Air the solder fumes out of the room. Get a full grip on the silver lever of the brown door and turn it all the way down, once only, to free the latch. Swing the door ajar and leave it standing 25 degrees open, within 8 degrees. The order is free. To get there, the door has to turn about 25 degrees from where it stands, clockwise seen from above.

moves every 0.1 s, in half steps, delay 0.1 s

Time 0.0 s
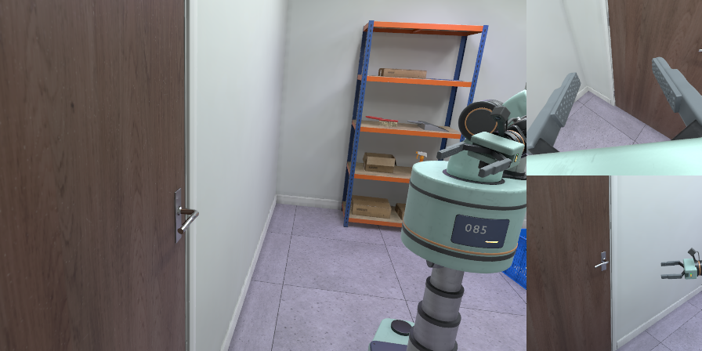C516 R597542428415518450448486584080e730485468

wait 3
R499498501499500499500
R497498500498502496500
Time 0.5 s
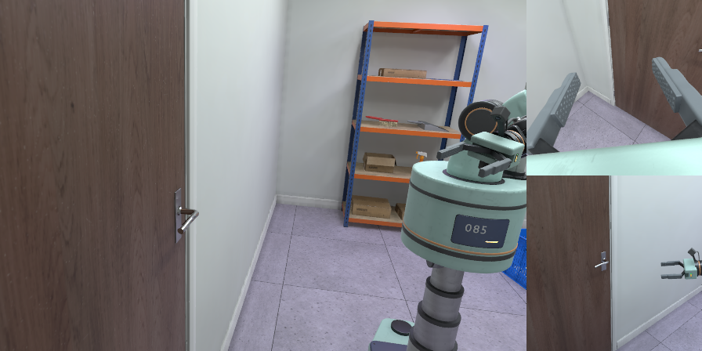C516 R597542428415518450448486584080e730485468

R496498502497502495500
R496498502497502492500
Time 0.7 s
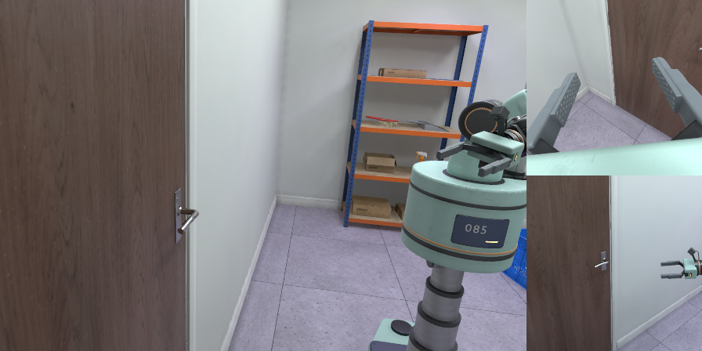C516 R597542428415518451448487585080e730484468

R496498502495502490500
R493496502494502489500
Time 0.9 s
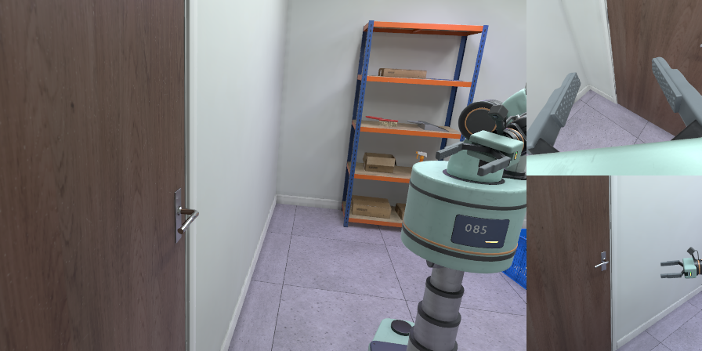C516 R597542428415520451448490585080e729482468

R492496500492502488500
R490496502491502486500e478466507
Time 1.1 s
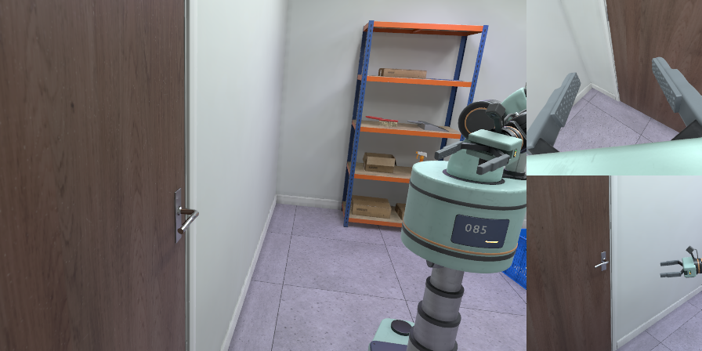C516 R596541428416522451449494586080e727479469

R490496502492504485500e475464510
R490494505491504484500e471458514
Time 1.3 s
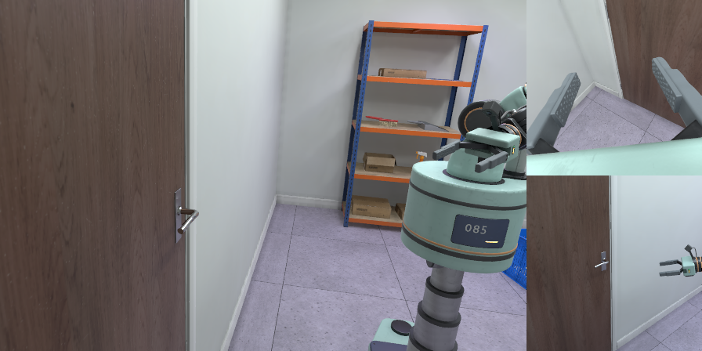C516 R595541428416525451449499586080e724476470

R489494503489504482500
R486492506488504481500
